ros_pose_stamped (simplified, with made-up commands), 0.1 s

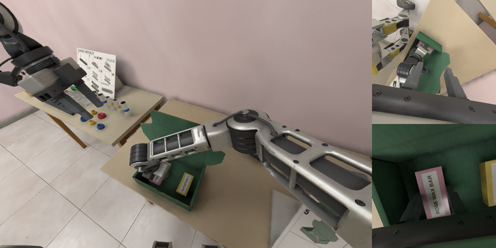R 339 124 21, 20 -8 -98, -36 -93 0, 49. L 383 284 320, 0 -35 -94, 100 1 0, 44. Base. Head 3 46. Camera 121 4 543, 70 4 -72, 5 -100 0
right_pose: {position: {x: 0.3392, y: 0.1235, z: 0.0208}, orientation: {x: 0.977, y: -0.182, z: 0.105, w: 0.020}}
right_gripper: {position: 0.0487}
left_pose: {position: {x: 0.3833, y: 0.2838, z: 0.3204}, orientation: {x: 0.693, y: 0.699, z: -0.125, w: 0.123}}
left_gripper: {position: 0.0444}
base: {forward: 0.0000, left: 0.0000, turn_left: 0.000}
head: {pan: 0.051, tilt: 0.799}

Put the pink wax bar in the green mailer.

right_pose: {position: {x: 0.3392, y: 0.1245, z: 0.0208}, orientation: {x: 0.977, y: -0.182, z: 0.105, w: 0.020}}
right_gripper: {position: 0.0637}
left_pose: {position: {x: 0.3833, y: 0.2837, z: 0.3205}, orientation: {x: 0.694, y: 0.698, z: -0.124, w: 0.123}}
